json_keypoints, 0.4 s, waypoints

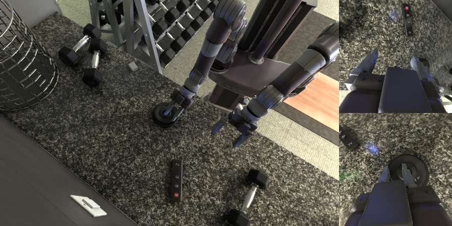R 438 -324 905, 71 -28 -65, -35 -94 2, 36. L 499 -81 1019, 50 -31 -81, -8 -95 31, 94. Camera 822 -243 1744, -42 -10 -90, -34 94 6
{"right": {"points": [353.5, -290.5, 982.8, 448.0, -297.9, 904.2, 428.5, -350.1, 905.4]}, "left": {"points": [440.0, -44.2, 1116.2, 494.6, -135.2, 1036.3, 504.3, -27.2, 1001.2]}}

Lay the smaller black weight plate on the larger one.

{"right": {"points": [352.8, -291.2, 978.3, 449.7, -291.1, 899.8, 425.9, -354.5, 899.6]}, "left": {"points": [440.6, -44.6, 1115.8, 495.2, -135.5, 1035.7, 504.8, -27.4, 1000.7]}}
